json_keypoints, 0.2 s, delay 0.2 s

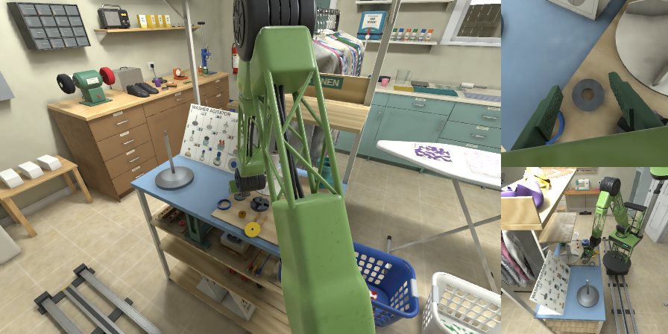R 779 -14 43, 68 -2 -73, -2 -100 0, 71. Base. Head -17 33. Camera 25 169 667, 80 -25 -55, -29 -96 0
{"arm": {"points": [697.2, -12.3, 131.1, 780.0, 31.1, 43.3, 778.2, -59.6, 43.6]}, "base": [0.0, 0.0, 0.000], "head": [-0.298, 0.578]}

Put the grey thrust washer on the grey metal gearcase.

{"arm": {"points": [697.6, -12.4, 108.7, 780.1, 26.6, 20.7, 778.5, -55.1, 21.0]}, "base": [-0.1, -0.1, 0.000]}
